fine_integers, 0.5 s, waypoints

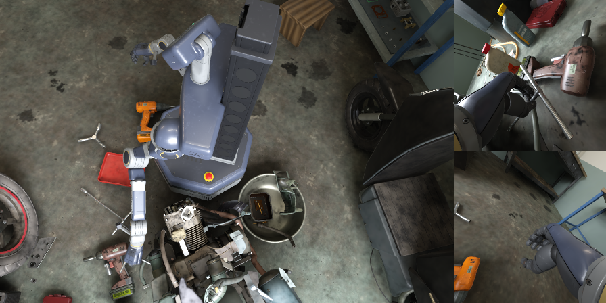R 421 -302 335, 20 0 -98, 98 0 20, 30, tips 15 25 125, 21 69 125, 4 69 126, -12 70 122, -27 72 109. L 162 611 98, -17 4 -98, -21 -98 0, 1, tips 15 -39 123, 23 -55 125, 6 -56 123, -10 -43 56, -22 -42 51. Base. Camera -104 605 1641, -2 -38 -92, -97 -22 11
42142,-30230,33523,21140,21211,2076,2954,1522,2481,12469,2125,6943,12539,411,6926,12574,-1243,7018,12202,-2711,7180,10888,16224,61080,9772,-30926,3225,2754,125,1455,-3906,12344,2291,-5497,12488,643,-5564,12329,-967,-4289,5603,-2181,-4187,5125,0,0,0

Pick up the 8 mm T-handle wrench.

42113,-30271,33490,21112,21387,1982,2981,1521,2459,12471,2123,6949,12537,413,6932,12571,-1241,7024,12199,-2716,7183,10885,16225,61120,10340,-30756,3211,3855,0,2193,-8267,9494,1849,-3045,11179,425,-3459,11007,-976,-4311,5585,-2123,-4100,5190,-12,-29,1
